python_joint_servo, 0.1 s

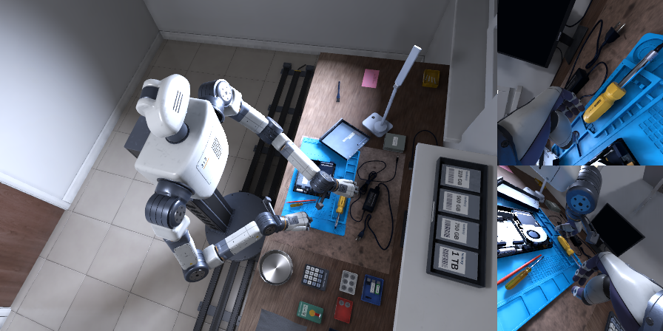R joints 2 23 -44 108 -1 -45 25, 445 -27 846, 22 13 -97, 85 47 25, 7, tips 15 36 125, 24 57 126, 6 57 125, -10 40 66, -21 39 59. L joints 24 13 -41 74 -13 -65 34, 590 174 791, 0 37 -93, -100 5 2, 30, tips -9 -25 120, 21 -70 125, 4 -71 125, -12 -71 122, -27 -73 109. Torso joints 826. Base. Camera 551 -374 2179, -28 37 -89, 94 30 -18
right.servo_j([0.043, 0.396, -0.765, 1.886, -0.023, -0.786, 0.441])
right.gripper.move(0.007)
right.move_thumb(0.015, 0.036, 0.125)
right.move_index(0.024, 0.057, 0.126)
right.move_middle(0.006, 0.057, 0.125)
right.move_ring(-0.010, 0.040, 0.066)
right.move_little(-0.021, 0.039, 0.059)
left.servo_j([0.412, 0.230, -0.718, 1.291, -0.223, -1.139, 0.590])
left.gripper.move(0.030)
left.move_thumb(-0.009, -0.025, 0.120)
left.move_index(0.021, -0.070, 0.125)
left.move_middle(0.004, -0.071, 0.125)
left.move_ring(-0.012, -0.071, 0.122)
left.move_little(-0.027, -0.073, 0.109)
torso.move(0.826)
base.move(0.000, 0.000, 0.000)

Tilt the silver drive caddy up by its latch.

right.gripper.move(0.006)
right.move_middle(0.006, 0.058, 0.125)
right.move_little(-0.021, 0.039, 0.060)
left.gripper.move(0.033)
left.move_thumb(-0.009, -0.024, 0.120)
left.move_index(0.021, -0.072, 0.125)
left.move_middle(0.004, -0.072, 0.125)
left.move_ring(-0.012, -0.073, 0.121)
left.move_little(-0.027, -0.075, 0.109)
